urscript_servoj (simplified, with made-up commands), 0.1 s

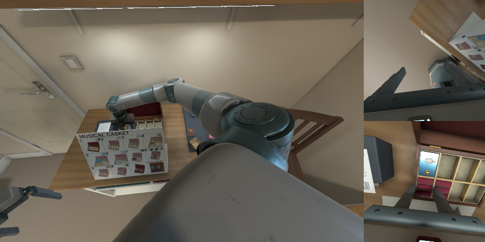R joints 64 27 -84 73 -106 77 -89, 663 -172 54, -6 6 -100, -70 -71 0, 58. L joints 115 -24 147 115 85 40 102, 529 288 190, 0 0 -100, 0 -100 0, 128. Torso joints 851. Base. Head -50 52. Camera 106 -59 769, 39 -47 -79, -77 -64 0
right: servoj([1.1216, 0.4711, -1.4702, 1.2770, -1.8468, 1.3517, -1.5560])
right: rq_move(139)
left: servoj([1.9992, -0.4103, 2.5648, 2.0101, 1.4824, 0.6932, 1.7875])
left: rq_move(0)
set_torso([0.851])
set_base([0.000, 0.000, 0.0000])
set_head([-0.8715, 0.9077])

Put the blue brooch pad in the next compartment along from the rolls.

right: servoj([1.1353, 0.4883, -1.4638, 1.3128, -1.8388, 1.3712, -1.5237])
set_base([0.000, 0.000, 0.0001])
